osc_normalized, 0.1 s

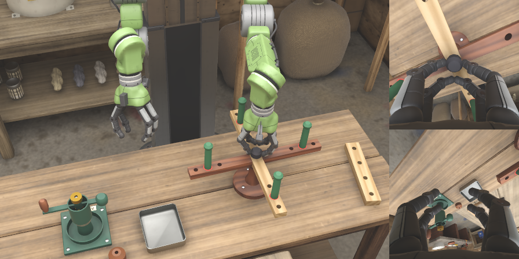R 423 -260 1002, 34 -6 -94, 58 80 16, 55, tips 19 -35 146, 18 36 147, -18 35 146, -18 -35 147. L 520 70 949, 0 0 -100, -43 -90 0, 25, tips 18 20 146, 18 -21 146, -18 -5 141, -18 7 141. Base. Camera 1383 -349 2003, -67 18 -72, 26 97 0

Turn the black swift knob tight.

[0.000, 0.000, 0.000, 0.000, 0.000, 0.000, 0.13, 0.000, 0.000, 0.000, 0.000, 0.000, 0.000, 0.000, 0.000, 0.000, 0.000, 0.000, 0.000, -0.004, 0.003, -0.001, -0.001, 0.002, -0.012, 0.84, 0.000, 0.000, 0.000, 0.000, 0.000, 0.000, 0.000, 0.000, 0.000, 0.000, 0.000, 0.000, 0.000, 0.000, 0.000]
